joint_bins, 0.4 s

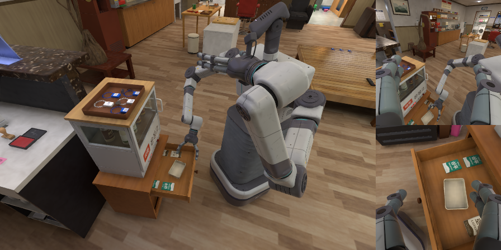R joints 56 49 -82 107 -154 34 -55, 506 -77 566, 49 44 -75, 67 -74 0, 118, tips 0 -68 145, 12 67 147, -12 67 147. L joints 80 34 -12 98 -57 83 -117, 484 136 1311, -5 -99 -12, -100 5 -2, 126, tips 0 75 145, 12 -74 147, -12 -74 147. Torso joints 142. Camera 807 577 1526, -31 -66 -69, -91 42 0

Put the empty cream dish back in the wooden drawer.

done
